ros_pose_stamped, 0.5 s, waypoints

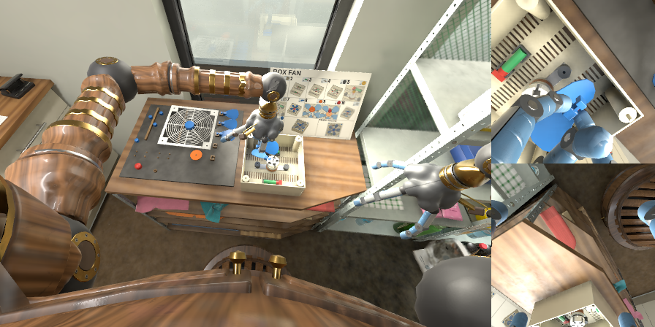R 366 -420 213, 9 15 -99, -25 96 12, 195, tips 0 -110 179, 109 0 179, 0 109 179, -109 0 179. L 583 -9 131, -3 5 -100, -7 100 6, 106, tips 0 151 152, 15 -1 181, 0 26 114, -15 0 182. Base. Head 6 60. Camera 101 4 821, 49 5 -87, 10 -100 0
right_pose: {position: {x: 0.3658, y: -0.4201, z: 0.2128}, orientation: {x: -0.125, y: 0.988, z: 0.067, w: 0.052}}
right_gripper: {position: 0.1954}
right_thumb: {thumb_x: 0.0000, thumb_y: -0.1096, thumb_z: 0.1789}
right_index: {index_x: 0.1094, index_y: 0.0000, index_z: 0.1790}
right_middle: {middle_x: 0.0000, middle_y: 0.1095, middle_z: 0.1790}
right_ring: {ring_x: -0.1094, ring_y: 0.0000, ring_z: 0.1790}
left_pose: {position: {x: 0.5833, y: -0.0091, z: 0.1311}, orientation: {x: 0.037, y: -0.999, z: -0.028, w: 0.016}}
left_gripper: {position: 0.1061}
left_thumb: {thumb_x: 0.0000, thumb_y: 0.1515, thumb_z: 0.1517}
left_index: {index_x: 0.0154, index_y: -0.0009, index_z: 0.1807}
left_middle: {middle_x: 0.0000, middle_y: 0.0258, middle_z: 0.1138}
left_ring: {ring_x: -0.0152, ring_y: -0.0005, ring_z: 0.1819}
base: {forward: 0.0000, left: 0.0000, turn_left: 0.000}
head: {pan: 0.098, tilt: 1.050}

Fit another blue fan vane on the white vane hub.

right_pose: {position: {x: 0.3662, y: -0.4197, z: 0.2126}, orientation: {x: -0.125, y: 0.988, z: 0.067, w: 0.052}}
right_middle: {middle_x: 0.0001, middle_y: 0.1094, middle_z: 0.1790}
left_pose: {position: {x: 0.5561, y: -0.1002, z: 0.0991}, orientation: {x: 0.052, y: -0.998, z: -0.017, w: 0.024}}
left_gripper: {position: 0.1056}
left_thumb: {thumb_x: 0.0000, thumb_y: 0.1509, thumb_z: 0.1525}
left_index: {index_x: 0.0101, index_y: -0.0008, index_z: 0.1784}
left_middle: {middle_x: 0.0000, middle_y: 0.0258, middle_z: 0.1135}
left_ring: {ring_x: -0.0098, ring_y: 0.0001, ring_z: 0.1792}
base: {forward: -0.0001, left: 0.0001, turn_left: -0.001}
head: {pan: 0.096, tilt: 1.050}
